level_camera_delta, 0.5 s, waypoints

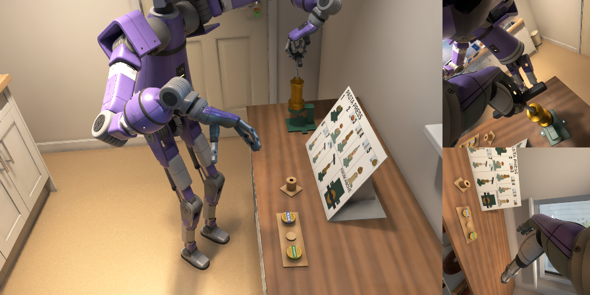R -24 644 805, 25 72 -65, 94 0 35, 96, tips 15 -12 123, 21 106 124, 4 106 125, -13 107 122. L 241 674 1433, 0 100 0, 100 0 -2, 20, tips 15 -30 124, 24 -64 125, 6 -65 125, -10 -42 56. Base. Camera 1014, -6 61 79, 100 9 0

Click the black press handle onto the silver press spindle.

R500501500t500500500 L500500499500533500484t502466485i497518494m499516493r500499500
